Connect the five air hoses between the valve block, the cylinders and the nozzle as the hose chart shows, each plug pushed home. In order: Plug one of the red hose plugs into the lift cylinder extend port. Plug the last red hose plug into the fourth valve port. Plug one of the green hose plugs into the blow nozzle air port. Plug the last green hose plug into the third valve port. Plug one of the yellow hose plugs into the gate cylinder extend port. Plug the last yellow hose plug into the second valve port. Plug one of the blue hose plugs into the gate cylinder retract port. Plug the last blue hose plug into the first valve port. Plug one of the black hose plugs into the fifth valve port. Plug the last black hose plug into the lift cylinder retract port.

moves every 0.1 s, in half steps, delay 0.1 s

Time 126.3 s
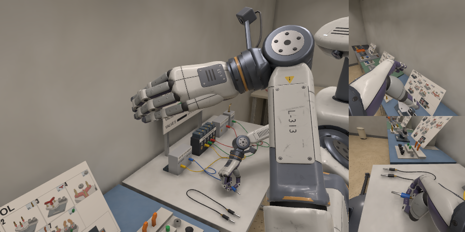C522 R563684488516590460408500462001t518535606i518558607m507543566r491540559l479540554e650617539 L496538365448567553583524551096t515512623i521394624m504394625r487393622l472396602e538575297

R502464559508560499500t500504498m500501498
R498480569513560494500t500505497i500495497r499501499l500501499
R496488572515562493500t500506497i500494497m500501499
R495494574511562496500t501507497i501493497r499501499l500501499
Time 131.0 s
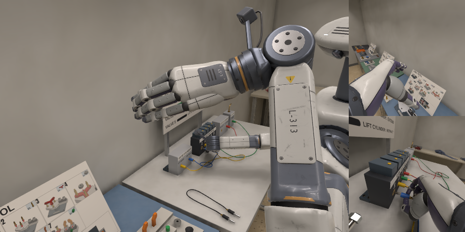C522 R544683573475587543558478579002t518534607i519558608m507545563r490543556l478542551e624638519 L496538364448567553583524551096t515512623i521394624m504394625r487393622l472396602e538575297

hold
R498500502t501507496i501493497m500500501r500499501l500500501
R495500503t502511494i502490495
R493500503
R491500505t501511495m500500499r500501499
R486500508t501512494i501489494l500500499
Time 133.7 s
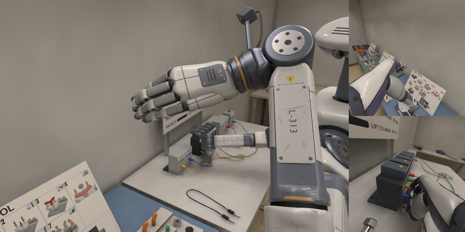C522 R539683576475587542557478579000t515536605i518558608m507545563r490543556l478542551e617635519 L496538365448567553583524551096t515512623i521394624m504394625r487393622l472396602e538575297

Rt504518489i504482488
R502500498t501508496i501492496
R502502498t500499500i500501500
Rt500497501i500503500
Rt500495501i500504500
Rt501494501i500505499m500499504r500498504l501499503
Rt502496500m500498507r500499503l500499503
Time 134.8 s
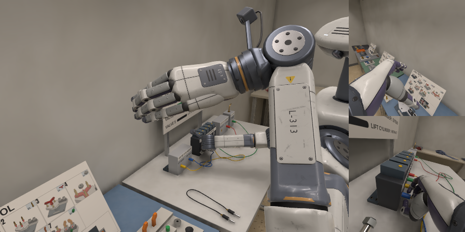C522 R539683576475587543557478579009t517530606i518565607m507543571r490541563l478540556e617636519 L496538364448567553583524551096t515512623i521394624m504394625r487393622l472396602e538575297

R504480499r500500502
R509458495500498500500
R520438491498484500500i500499500r500499502l501500501
R529426485496466501500
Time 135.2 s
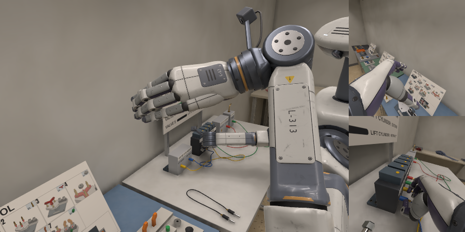C522 R540677575474587542556478580010t517530606i517565608m507543574r490541565l478540558e619635520 L496538365448567553583524551096t515512623i521394624m504394625r487393622l472396602e538575297

R544440471492452499500e616476548
R553464452490442496500l500499501e630468545
R544486432487438494500e618464532
R526498421485438491500e591464524
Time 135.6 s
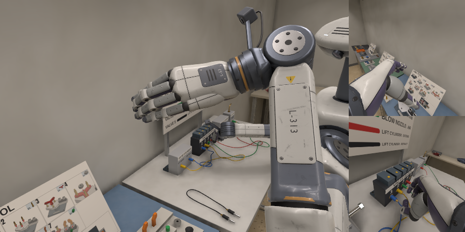C522 R549666567463589526524482596009t517530606i518565608m507543574r490540566l479539559e641631529 L496538365448567553583524551096t515512623i521394624m504394625r487393622l472396602e538575297

R511504415487436492500
R505508414489436492500
R503508413491436494500
R501508411490438498500
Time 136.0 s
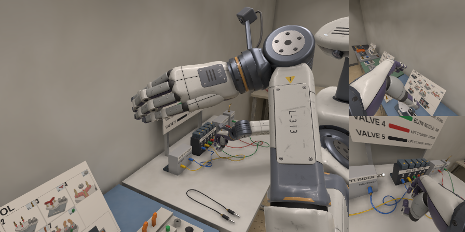C522 R552667548463593501477490597009t517530606i518565608m507543574r490540566l479539560e657624533 L496538364448567553583524551096t515512623i521394624m504394625r487393622l472396602e538575297

R499508411492438501500
R497508410492436501500
R497508410492436499500e511468516
R497508410494438499500e499472516
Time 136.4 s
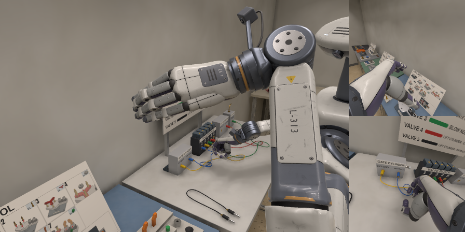C522 R552669528468593480437495577009t517530606i518565608m507543574r490540566l479539560e664618535 L496538364448567553583524551096t515512623i521394624m504394625r487393622l472396602e538575297

R495508410494436499500
R495508410494436497500
R494508408494436497500
R494508408494436497500
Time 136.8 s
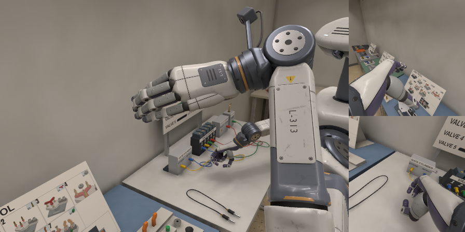C522 R552670508483592465409499541009t517530606i518565608m507543574r490540567l479539560e662614538 L496538364448567553583524551096t515512623i521394624m504394625r487393622l472396602e538575297

R494510408494436497500
R492510405494438499500
R494510406490438500500
R494512404486438502500
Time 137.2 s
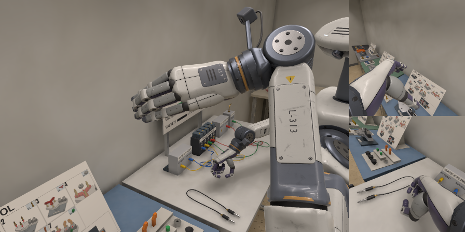C522 R551672488503591458400501496009t517530606i518565608m507543574r490540567l479539560e652614540 L496538365448567553583524551096t515512623i521394624m504394625r487393622l472396602e538575297

R494516406486440502500
R494522406490440500500
R494532426494446499500
R494544450496452497500
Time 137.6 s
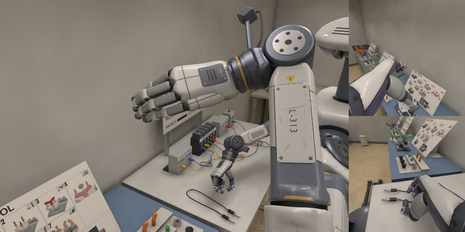C522 R551676468522587456412499453009t517530606i518565608m507543574r490540567l479539560e636621537 L496538365448567553583524551096t515512623i521394624m504394625r487393622l472396602e538575297

R496544475498464498500
R499538492500478498500
R502524500502490498500
hold
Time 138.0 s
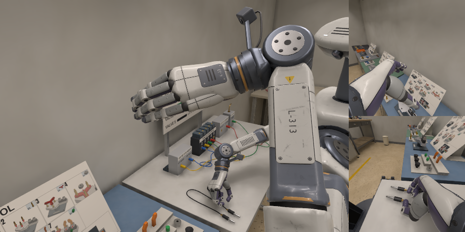C522 R551685463534586462425500434009t517530606i518565608m507543574r490540567l479539560e625626530 L496538364448567553583524551096t515512623i521394624m504394625r487393622l472396602e538575297

hold
hold
hold
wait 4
R517522487505496507500
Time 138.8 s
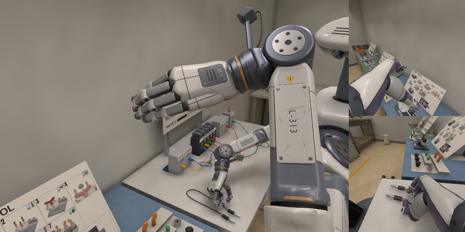C522 R551685463534586462425500434009t517530606i518565608m507543574r490540566l479539560e625627530 L496538364448567553583524551096t515512623i521394624m504394625r487393622l472396602e538575297

R533540475510494512500
R526534480509496510500
R511518494
R505510505
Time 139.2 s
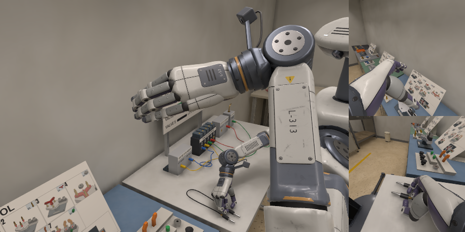C522 R555691460530590468427499432009t517530606i518565608m507543574r490540567l479539560e628629529 L496538364448567553583524551096t515512623i521394624m504394625r487393622l472396602e538575297

R508510512
R507508509
R503506505t500505500i500495500
R502506500i501495500
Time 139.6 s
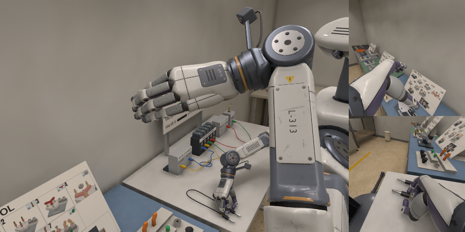C522 R557693461529590468427499432008t518531606i518565608m507543574r490540566l479539560e629629530 L496538365448567553583524551096t515512623i521394624m504394625r487393622l472396602e538575297

R500506498i501495500
R498506498i500495500
R498506498t499499499i500499499r500501499
Rt500502498i501496498m500500498r500500498l500501498
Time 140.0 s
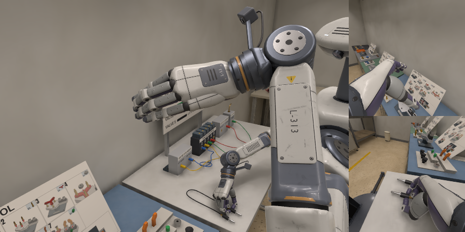C522 R557693461529590468427499432003t518534606i518559608m507543574r490540567l479539560e629629530 L496538364448567553583524551096t515512623i521394624m504394625r487393622l472396602e538575297

Rt500507496i501494496m500500497r500500497l501500497
Rm500500497r500500497l501500497
Rt500508497i501492497m500500497r500500497l501501497
R500500500500502498500m500500497r500500497l501500497
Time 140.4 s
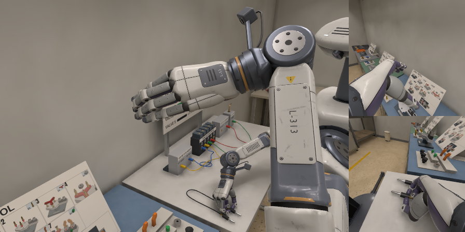C522 R556693461529590468427499432001t518534605i519558606m507544571r491540564l479539557e629629529 L496538364448567553583524551096t515512623i521394624m504394625r487393622l472396602e538575297

R500478500500506498500m500500497r500500497l500500498e502484513
R502456500500514498500m500500497r500500497l500500498
R501444504502532498500t500505498i501495498m500500497r499500497l500500498
R506446511503550496500t500503499i500497499m500500497l500501498
